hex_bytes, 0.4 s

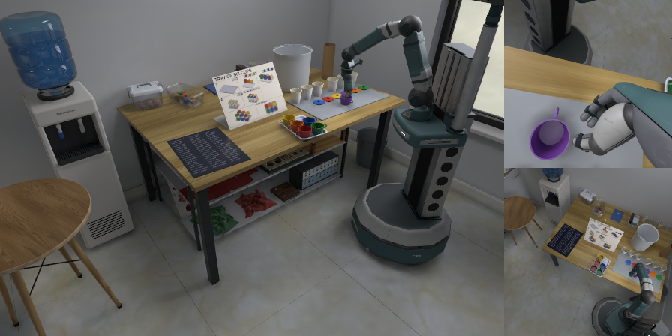R 531 822 1980, 0 81 58, 4 58 -81, 23, tips 15 28 125, 21 66 126, 4 66 125. Base. Camera 1678, -2 56 83, 100 4 0

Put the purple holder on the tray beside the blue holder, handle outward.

8A87AF8CF8368638E7C2B800800800800800800800800800800800800
